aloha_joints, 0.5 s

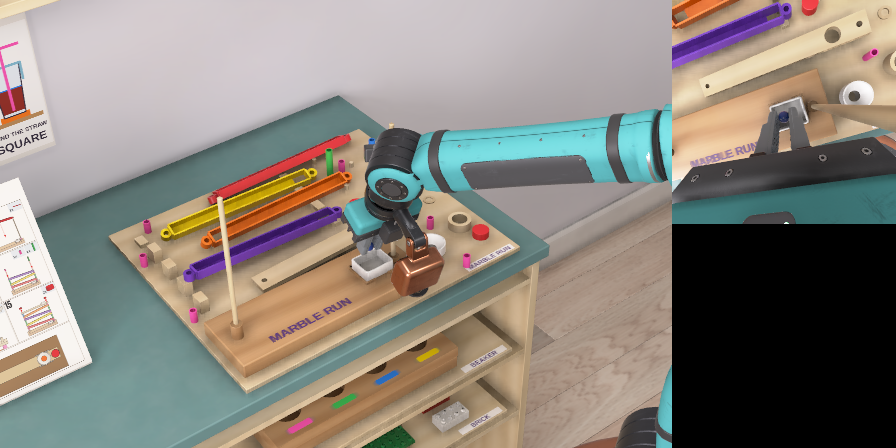R joints -27 -15 123 -17 54 -134, 527 179 93, 40 -7 -91, -18 -98 -1, 15. Camera -530 1051 1209, 63 -48 -62, -63 -77 -4
[-0.474, -0.265, 2.153, -0.304, 0.935, -2.344, 0.13]

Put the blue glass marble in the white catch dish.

[-0.467, -0.271, 2.167, -0.308, 0.924, -2.348, 0.09]
